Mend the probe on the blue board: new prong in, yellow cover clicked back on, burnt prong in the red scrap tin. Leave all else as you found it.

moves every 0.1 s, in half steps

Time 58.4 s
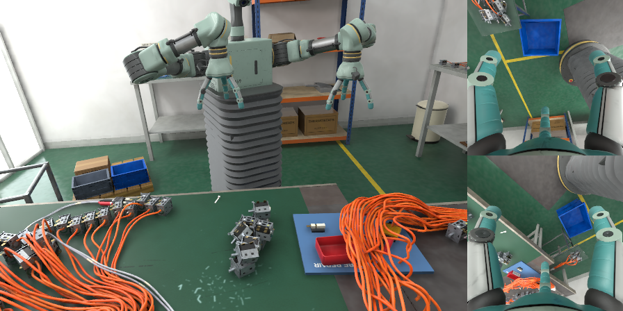C526 R487573502500600500593500536142t500418647i571541647m429541647e420541501 L601586516500600500407500464142t500582647i571459647m429459647e631535576

R498502496 L498502496
B503497498
B510489494
L497502495 B520479489
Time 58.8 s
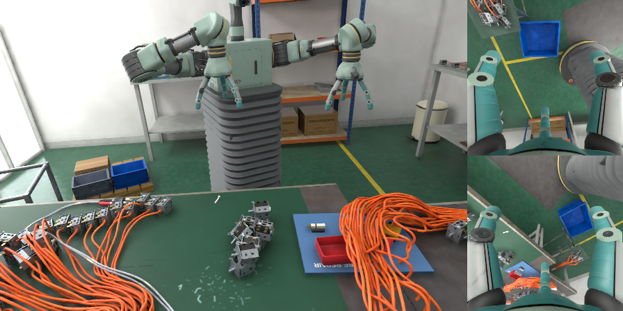C526 R485572500500600499594501535142t500418647i571541647m429541647e418541499 L599586513500600499406499465142t500582647i571459647m429459647e630535573

B529468484
B536460479
B541455476
B543453475
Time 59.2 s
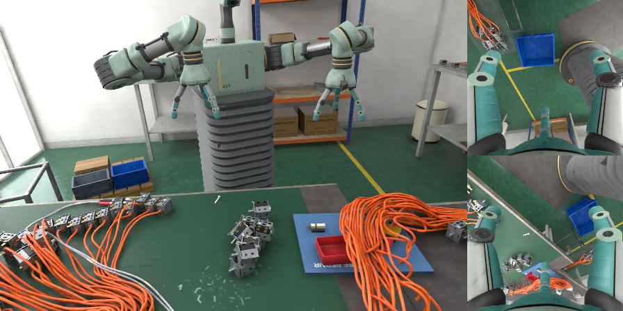C526 R467573479500600500596500529142t500418647i571541647m429541647e402541486 L581586486500600500404500471142t500582647i571459647m429459647e618535547

B541454476
B536455476
B531463481
B524474487
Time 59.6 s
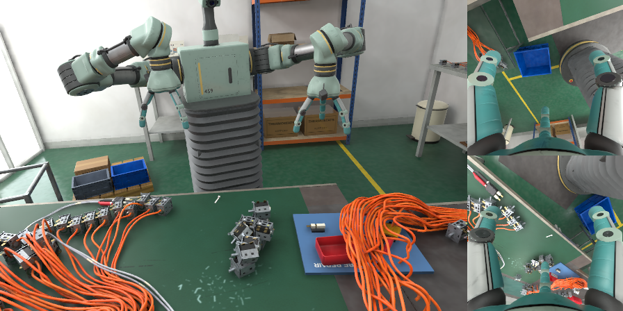C526 R448573463500600500597500523142t500418647i571541647m429541647e386541471 L562586462500600500403500477142t500582647i571459647m429459647e603536520

B517486495
hold
hold
hold
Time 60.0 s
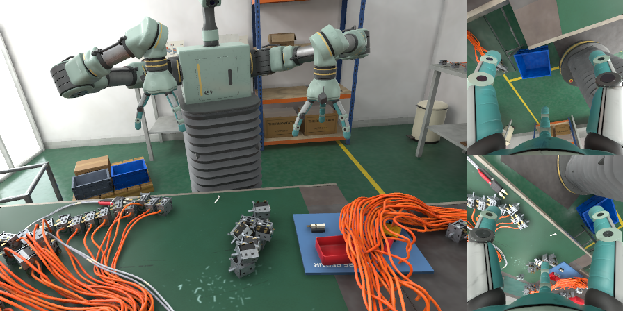C526 R447573460500600500597500523142t500418647i571541647m429541647e381541467 L562586459500600500403500477142t500582647i571459647m429459647e600536515

hold
hold
hold
hold
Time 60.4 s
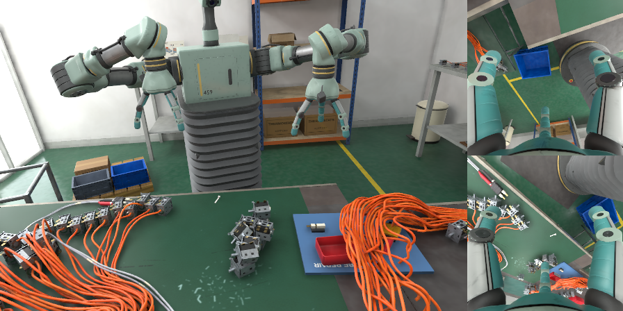C526 R446573460500600500597500522142t500418647i571541647m429541647e380541468 L561586459500600500403500477142t500582647i571459647m429459647e600536514

hold
hold
hold
hold
hold
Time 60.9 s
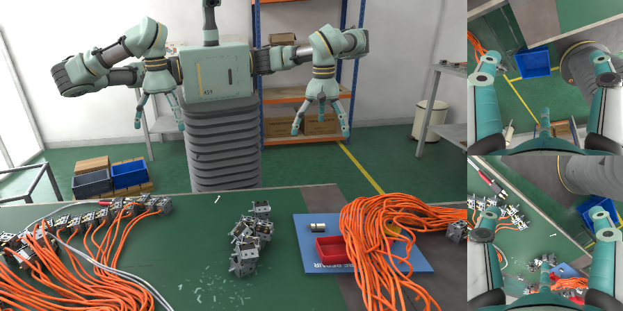C526 R446573460500600500597500522142t500418647i571541647m429541647e380541468 L561586459500600500403500478142t500582647i571459647m429459647e600536514

B502501498
B509503489
B521506476
B533509462
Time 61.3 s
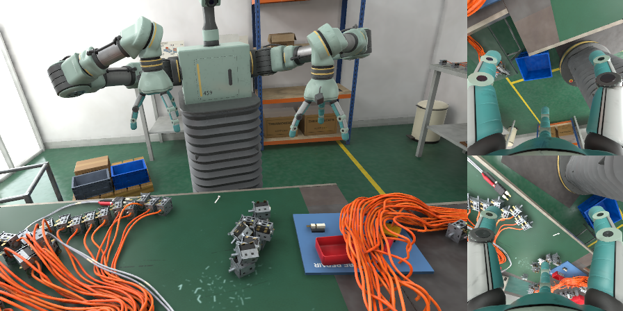C526 R443573457500600499598500518142t500418647i571541647m429541647e380541467 L558585450500600499402500482142t500582647i571459647m429459647e601536508

B542511453
B546512447
B549513443
B549513442
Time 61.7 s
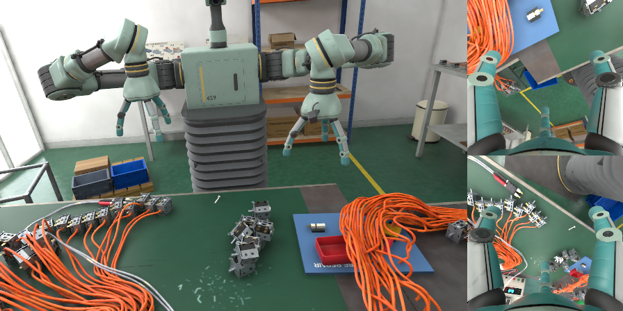C526 R436573443500600500600500503142t500418647i571541647m429541647e375541464 L549586419500600500400500497142t500582647i571459647m429459647e600536473

B546512446
B540511453
B533509462
B522506474
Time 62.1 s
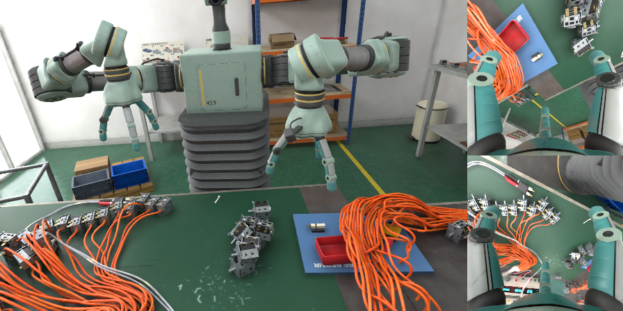C526 R428573435500600500599500490142t500418647i571541647m429541647e369541464 L536586396500600500401500510142t500582647i571459647m429459647e593536441

B510503488
hold
hold
hold
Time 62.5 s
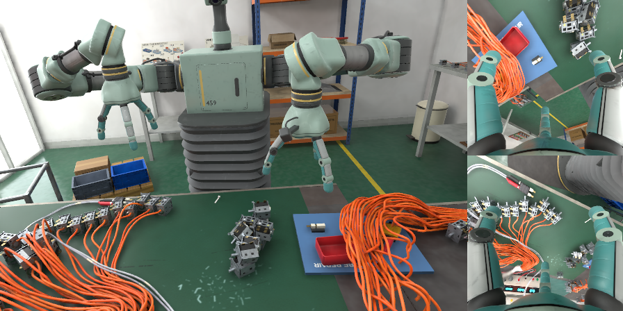C526 R427573436500600499599500489142t500418647i571541647m429541647e368540464 L535585396500600499401500511142t500582647i571459647m429459647e592536436

hold
hold
hold
hold
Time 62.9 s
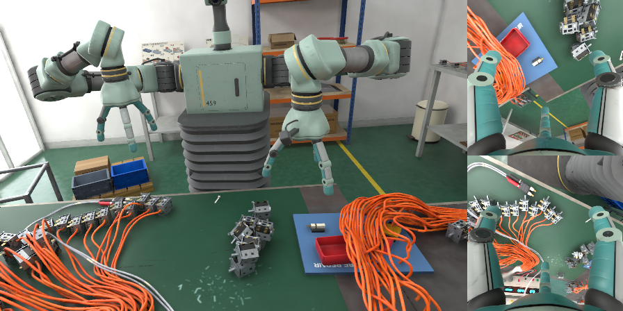C526 R427573434500600500599500489142t500418647i571541647m429541647e368541464 L535586395500600500401500511142t500582647i571459647m429459647e592536436

hold
hold
hold
hold
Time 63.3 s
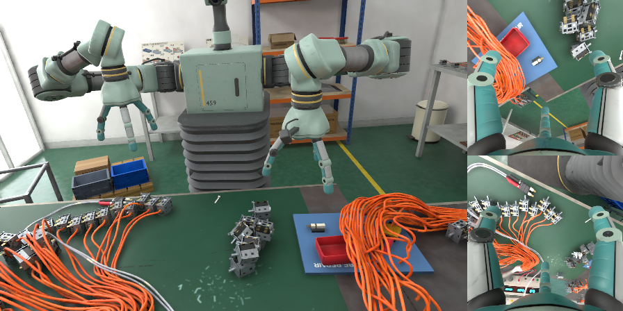C526 R427573435500600500599500489142t500418647i571541647m429541647e368541464 L535586395500600500401500511142t500582647i571459647m429459647e592536436

hold
L499502503
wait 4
L551506501500488500500
L603510499500476500500
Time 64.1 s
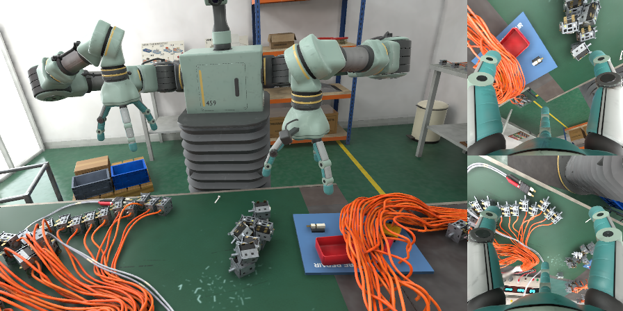C526 R427573435500600500599500489142t500418647i571541647m429541647e368541464 L536586395500600500401500510142t500582647i571459647m429459647e593536436

R501502502 L647514498500466500500
L657516500500462500500
L658516499500462500500
L656516498500462500500
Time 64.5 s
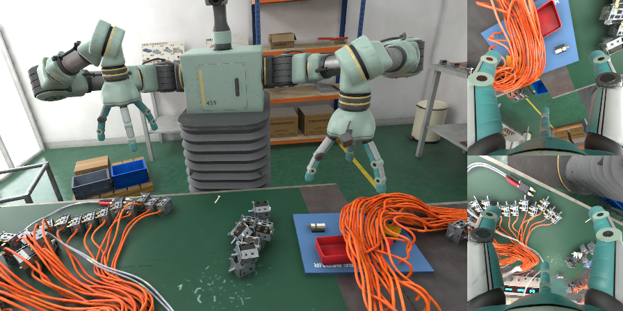C526 R427573435500600500599500489142t500418647i571541647m429541647e368541464 L562589394500600500401500489142t500582647i571459647m429459647e607538448

L649514499499464498500
L639514500499466498500
L613510501499474498500
L580508502499482498500
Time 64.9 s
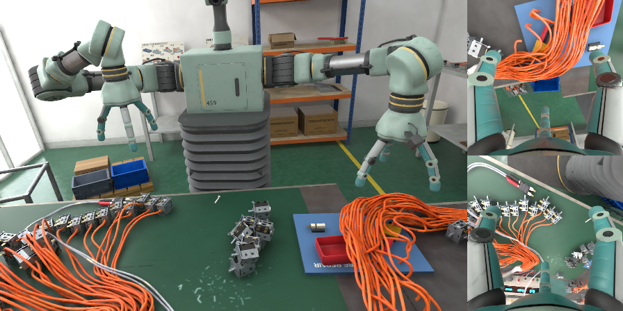C526 R427573435500600500599500489142t500418647i571541647m429541647e368541464 L586591394500600500405500469142t500582647i571459647m429459647e616541457

L543504502499490498500
hold
hold
hold
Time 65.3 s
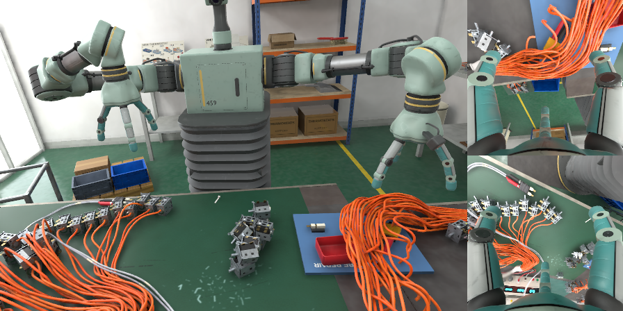C526 R427573434500600500599500489142t500418647i571541647m429541647e368541464 L592591394500600500406500465142t500582647i571459647m429459647e618541459

L499500503500500500500
hold
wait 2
L496500502
L495500503
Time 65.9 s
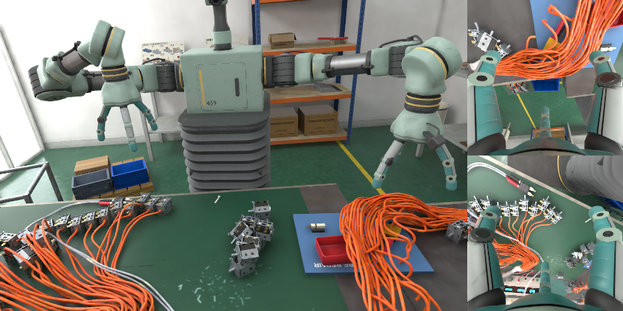C526 R427573434500600500599500489142t500418647i571541647m429541647e368541464 L592591394500600500406500465142t500582647i571459647m429459647e618541459

hold
L495500503
hold
hold
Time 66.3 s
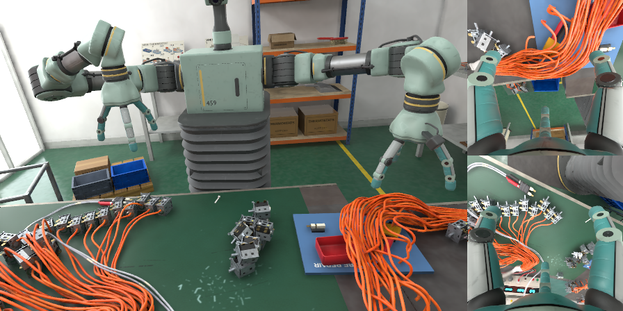C526 R427573434500600500599500489142t500418647i571541647m429541647e368541464 L591591394500600500406500465142t500582647i571459647m429459647e618541459

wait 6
L500502504
hold
hold
hold
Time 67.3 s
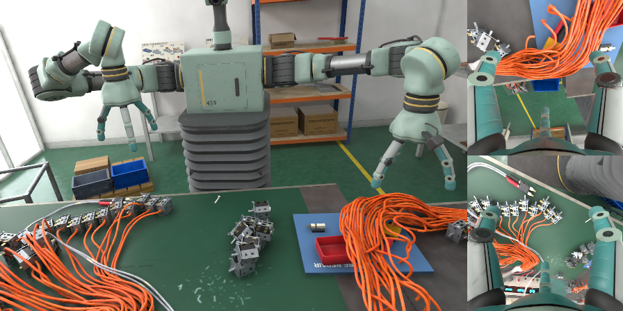C526 R427573435500600500599500489142t500418647i571541647m429541647e368541464 L591591394500600500406500465142t500582647i571459647m429459647e618541459

L495520494500468500500t500496500i496502500m504502500
L490538487500436500500t500488500i489506500m511506500
L486554480500410500500t500488500i490506500m510506500
L485558478500404500500t500490500i491506500m509506500
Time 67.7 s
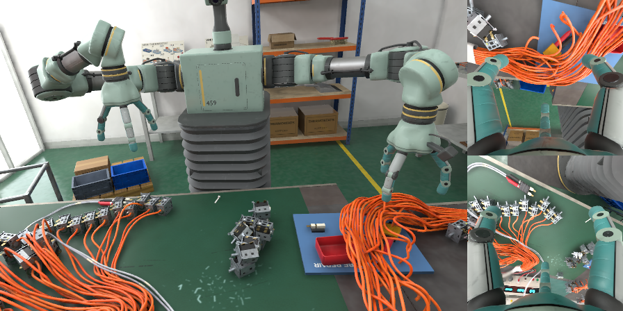C526 R427573434500600500599500489142t500418647i571541647m429541647e368541464 L590597391500600500424500435124t500570647i560465647m440465647e617544457

L486558480500402500500t500494500i491506500m509506500
L486556480500404500500t500495500i490505500m510505500
L486550484500414500500t500495500i490505500m510505500
L490542487500428500500t500494500i490505500m510505500
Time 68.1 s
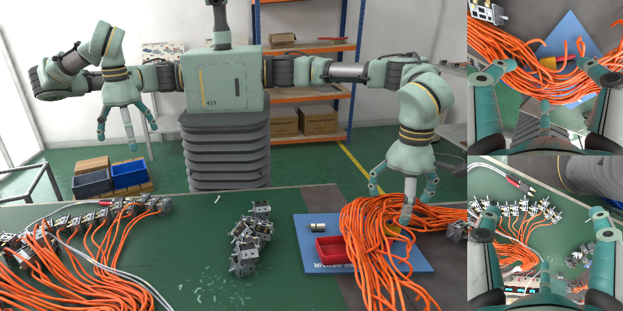C526 R427573434500600500599500489142t500418647i571541647m429541647e368541464 L588607388500600501469501405101t500563647i549471647m451471647e614550454

L492528493499454498500t500492500i490506500m510506500
Lt500492500i490506499m510506499
Lt500491500i490506495m510506495
Lt500492499i496503498m504503498
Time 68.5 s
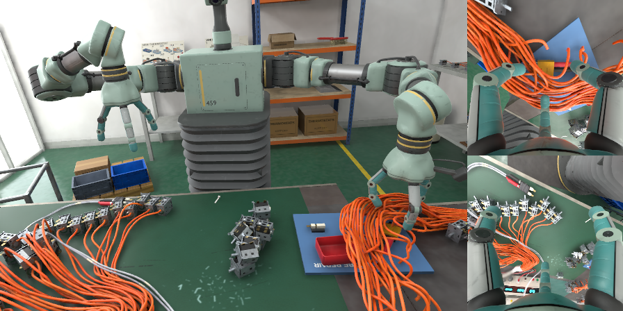C526 R427573434500600500599500489142t500418647i571541647m429541647e368541464 L587609387500600500484500401074t500552647i536479644m464479644e613552452

Lt500492500i497502497m503502497
Lt500489495i499501498m501501498
Lt500498500i495503498m505503498
Lt500498499i500500499m500500499
Lt500498500i499501500m501501500
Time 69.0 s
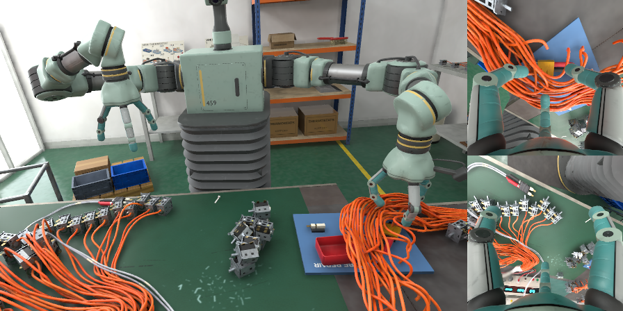C526 R427573434500600500599500489142t500418647i571541647m429541647e368541464 L587609387500600500483500401064t500544645i533481642m467481642e613552452

Lt500492498i496502499m504502499
Lt500498500i499500500m501500500
Lt500497500i496502499m504502499
Lt500502499i503498500m497498500
Lt500499499i499501499m501501499
Lt500496499i496503498m504503498
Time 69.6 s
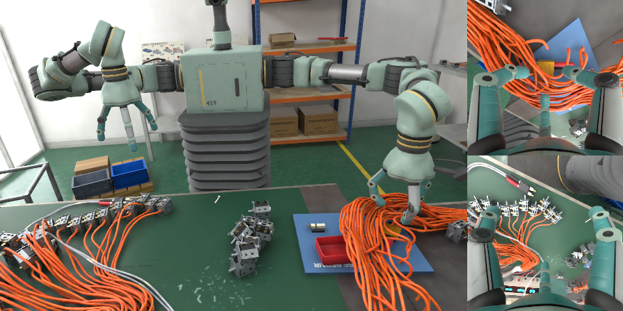C526 R427573434500600500599500489142t500418647i571541647m429541647e368541464 L587609387500600500483500401059t500539643i532482641m468482641e613552452

L498512501t500497500i496503499m504503499
L498530501498500501500t500500499i501499501m499499501
L498548501t500504500i506496503m494496503
L498558501t500504500i507496503m493496503
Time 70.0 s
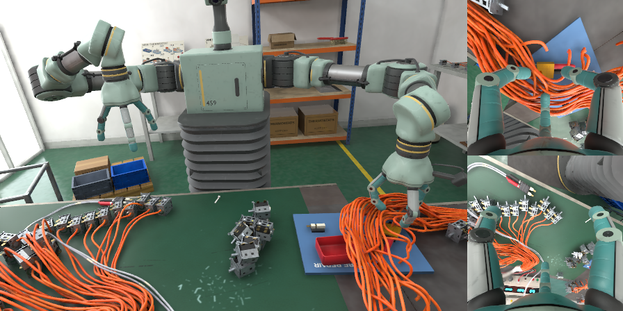C526 R427573435500600500599500489142t500418647i571541647m429541647e368541464 L587613387500600500483500401057t500538643i531482641m469482642e613554452

L498554501498502501500
L496548502
L497540503
L499534503
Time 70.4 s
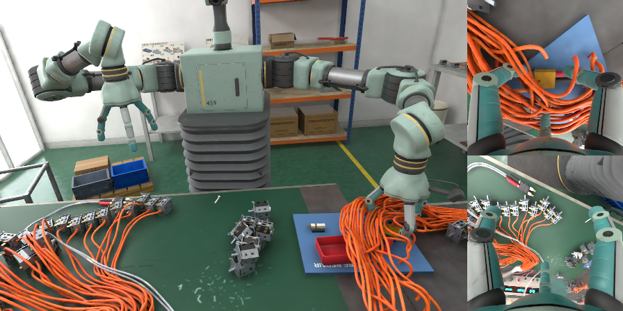C526 R427573434500600500599500489142t500418647i571541647m429541647e368541464 L587622387500600500482500402065t500540643i535480643m465480643e613558452

L499528503500500500500
L498524501
L498516501
L498508501
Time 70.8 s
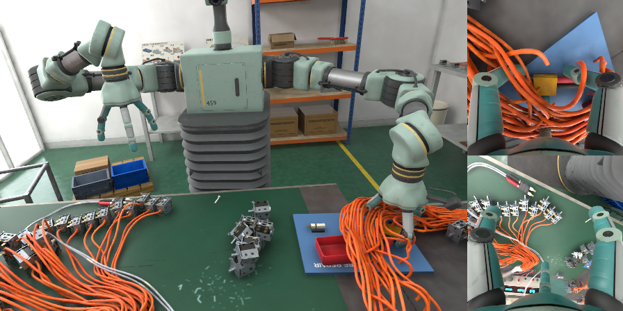C526 R427573434500600500599500489142t500418647i571541647m429541647e368541464 L587626386500600500482500402065t500540643i535480643m465480643e613560452

hold
hold
L497504503t500497497i496502494m504502494
L497506503t500496494
L497508503t500495493i496502494m504502494
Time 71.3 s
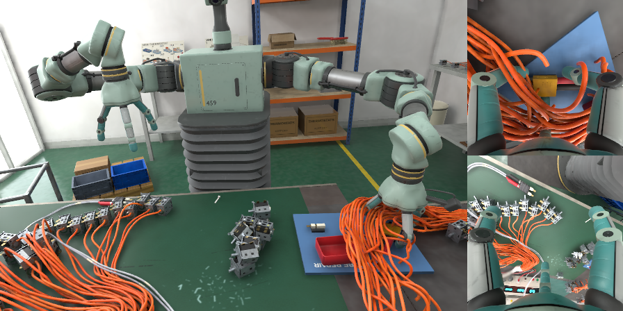C526 R427573435500600500599500489142t500418647i571541647m429541647e368541464 L587627386500600500482500402058t500538640i532482639m468482639e613561452

L497508503i496502494m504502494
L497508503
L497508503t500499499i498501497
Lt500498498
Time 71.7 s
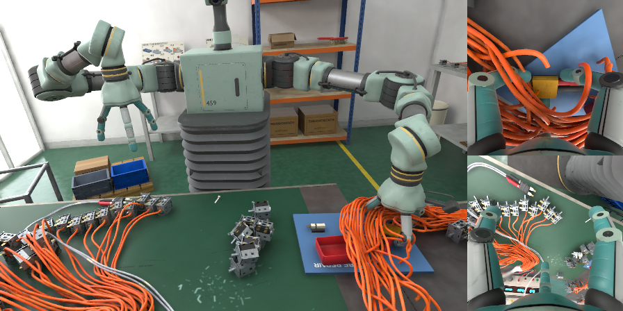C526 R427573434500600500599500489142t500418647i571541647m429541647e368541464 L587628387500600500482500402050t500534635i528484633m472484633e613561452

Lt500497499
Lt500499501i496502498m504503498
L497502499500502500500t500497501i493504497m507504497
L494500478500510500500t500501500i501500500m500501500
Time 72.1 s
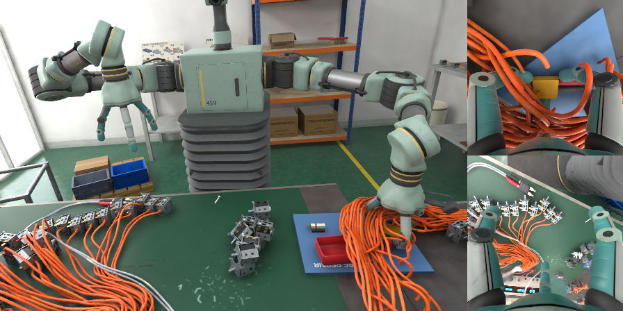C526 R427573435500600500599500489142t500418647i571541647m429541647e368541464 L587628387500600500482500402045t500532635i526485632m474485632e613561452

L492500455500522500500t500500497m499498501
L490500436500530500500i502498501m498498501
L490500432499532498500i501498501
L494500439499530498500i500499501
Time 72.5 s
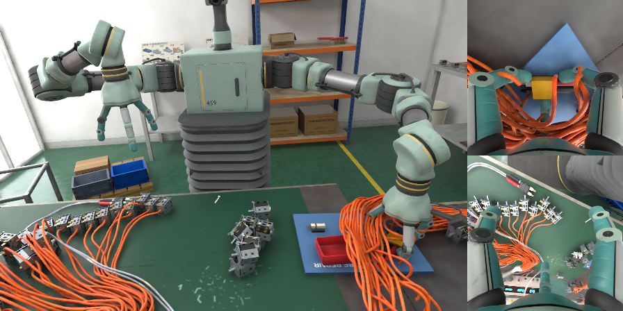C526 R427573434500600500599500489142t500418647i571541647m429541647e368541464 L586629378499600500468500405048t500532632i528484633m472484633e606561445

L494498450497524499500m500501500
L496500469498516501500i500501500
hold
hold
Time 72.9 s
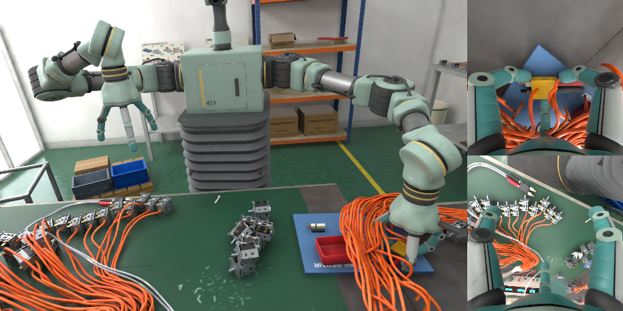C526 R427573434500600500599500489142t500418647i571541647m429541647e368541464 L585628371499600500458499409048t500532632i528484633m472484633e600561440

hold
hold
L499498503t500503505i507495510m493495510
L499494503t500511514i511493514m489493514
L499490503t500512513i509495511m491495511
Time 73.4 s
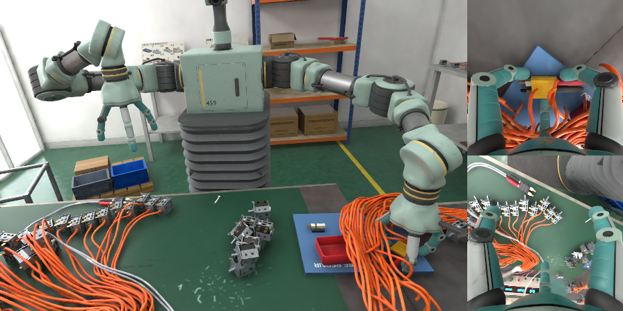C526 R427573435500600500599500489142t500418647i571541647m429541647e368541464 L585627370499600499457499409057t500536639i531481641m468481641e600561440

L500492504i509495507m492496507
L500486504i510495504m492496504
L502474504500496500500t500502500i509495503m493496503
L503450501500478500500i506497501m496498500
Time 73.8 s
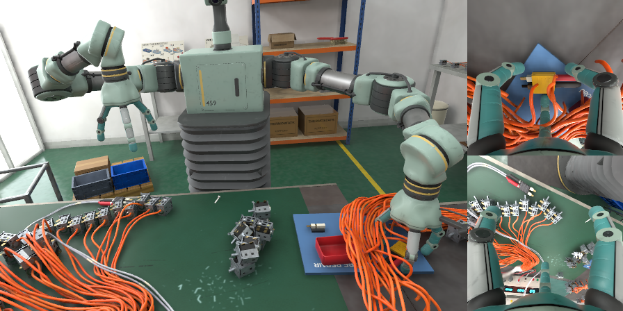C526 R427573434500600500599500489142t500418647i571541647m429541647e368541464 L585625370499600500458499409077t500545647i541476648m459476648e600559440

L503430501500456500500i499501499m501501499
L502422499498430501500i497502498
L504430498499414503500m502501499
L505454496499402503500
